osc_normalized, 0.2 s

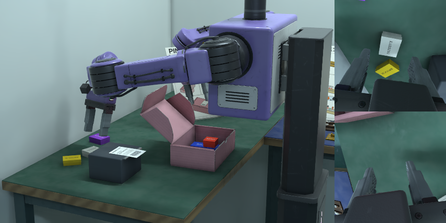R 301 -238 131, -31 14 -94, 95 7 -30, 51. L 540 69 80, 8 25 -96, -95 33 0, 64. Base. Camera -354 1536 632, 39 -88 -28, -92 -40 -1

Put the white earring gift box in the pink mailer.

[0.000, 0.000, 0.000, 0.000, 0.000, 0.000, -0.08, 0.019, 0.045, -0.175, -0.012, -0.002, -0.015, -0.36, 0.000, 0.000, 0.000]
